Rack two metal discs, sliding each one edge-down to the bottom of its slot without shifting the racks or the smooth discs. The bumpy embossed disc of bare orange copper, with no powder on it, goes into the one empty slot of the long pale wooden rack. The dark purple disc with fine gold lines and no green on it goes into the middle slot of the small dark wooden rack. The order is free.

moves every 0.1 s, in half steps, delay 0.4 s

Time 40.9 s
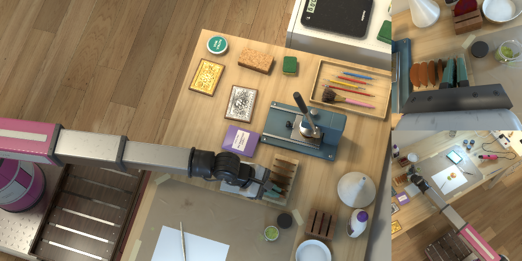C568 R527904358575562476466505406006e467875373

R461440509
R456432510
R456434510
R459444507500500500540
R468458506500500500540
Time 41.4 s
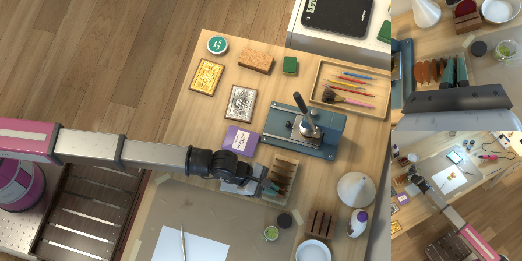C568 R525900358575562476466505406006e464871374

R478470503500500500540
R490484499500500500540
R497494499500500500524
hold
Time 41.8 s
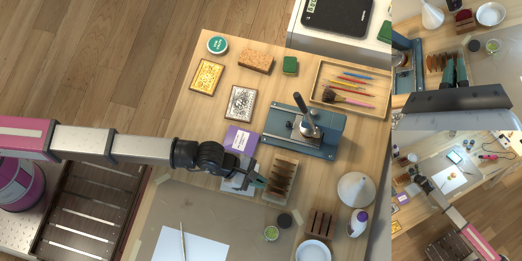C568 R516887360575562476466505406006e455860376

hold
hold
hold
hold
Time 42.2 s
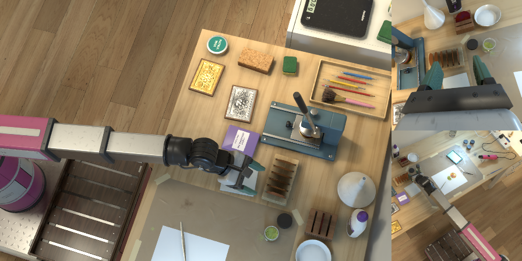C568 R513883361575562476466505406070e452856376

hold
hold
hold
hold
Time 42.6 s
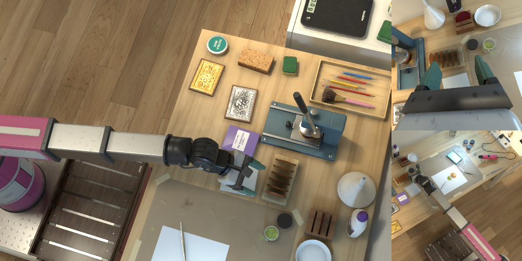C568 R513883361575562476466505406070e452856376

hold
hold
hold
hold
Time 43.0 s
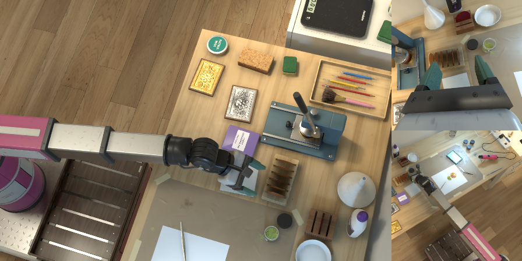C568 R513883361575562476466505406070e452856376

done
